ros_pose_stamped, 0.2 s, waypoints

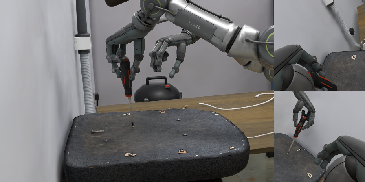R 829 -82 374, 27 41 -87, 70 54 47, 44, tips 18 24 148, 28 86 149, 8 86 149, -12 48 79, -26 47 71. L 915 173 417, 11 -1 -99, -81 57 -9, 23, tips 18 -34 148, 29 -74 149, 7 -76 149, -12 -48 78, -26 -47 70. Camera 677 1450 672, 16 -96 -23, -99 -15 -4
right_pose: {position: {x: 0.8288, y: -0.0816, z: 0.3739}, orientation: {x: 0.411, y: 0.876, z: 0.251, w: 0.035}}
right_gripper: {position: 0.0442}
right_thumb: {thumb_x: 0.0180, thumb_y: 0.0245, thumb_z: 0.1478}
right_index: {index_x: 0.0283, index_y: 0.0865, index_z: 0.1487}
right_middle: {middle_x: 0.0076, middle_y: 0.0864, middle_z: 0.1491}
right_ring: {ring_x: -0.0116, ring_y: 0.0481, ring_z: 0.0786}
right_little: {little_x: -0.0256, little_y: 0.0466, little_z: 0.0711}
left_pose: {position: {x: 0.9150, y: 0.1733, z: 0.4168}, orientation: {x: -0.461, y: 0.886, z: -0.028, w: 0.045}}
left_gripper: {position: 0.0228}
left_thumb: {thumb_x: 0.0175, thumb_y: -0.0344, thumb_z: 0.1479}
left_index: {index_x: 0.0285, index_y: -0.0736, index_z: 0.1491}
left_middle: {middle_x: 0.0072, middle_y: -0.0764, middle_z: 0.1490}
left_ring: {ring_x: -0.0118, ring_y: -0.0479, ring_z: 0.0777}
left_little: {little_x: -0.0255, little_y: -0.0466, little_z: 0.0703}

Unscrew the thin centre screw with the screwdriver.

right_pose: {position: {x: 0.8288, y: -0.0817, z: 0.3740}, orientation: {x: 0.411, y: 0.876, z: 0.251, w: 0.035}}
right_gripper: {position: 0.0443}
right_thumb: {thumb_x: 0.0179, thumb_y: 0.0243, thumb_z: 0.1478}
right_middle: {middle_x: 0.0076, middle_y: 0.0871, middle_z: 0.1484}
right_ring: {ring_x: -0.0116, ring_y: 0.0482, ring_z: 0.0778}
right_little: {little_x: -0.0254, little_y: 0.0466, little_z: 0.0712}
left_pose: {position: {x: 0.9150, y: 0.1729, z: 0.4168}, orientation: {x: -0.461, y: 0.886, z: -0.028, w: 0.045}}
left_gripper: {position: 0.0068}
left_thumb: {thumb_x: 0.0195, thumb_y: -0.0534, thumb_z: 0.1429}
left_index: {index_x: 0.0264, index_y: -0.0648, index_z: 0.1465}
left_middle: {middle_x: 0.0072, middle_y: -0.0674, middle_z: 0.1460}
left_ring: {ring_x: -0.0118, ring_y: -0.0477, ring_z: 0.0742}
left_little: {little_x: -0.0245, little_y: -0.0476, little_z: 0.0673}
